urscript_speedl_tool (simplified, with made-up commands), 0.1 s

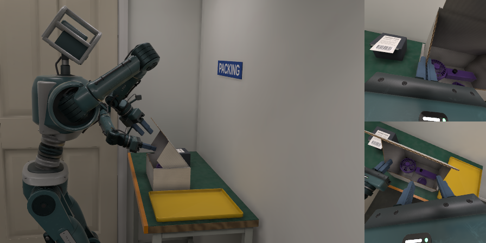R -152 339 1625, 62 73 29, 65 -27 -71, 56. L -129 462 1817, 94 28 18, 19 2 -98, 2. Base. Camera 594, 1 17 98, 100 -3 0

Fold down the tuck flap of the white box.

right: speedl(in_tool([0.088, -0.041, -0.081, 0.18, -0.30, -0.60]), a=5)
right: rq_move(126)
left: speedl(in_tool([0.000, 0.000, 0.000, 0.00, 0.00, 0.00]), a=5)
left: rq_move(254)
set_base([0.000, 0.000, 0.00])
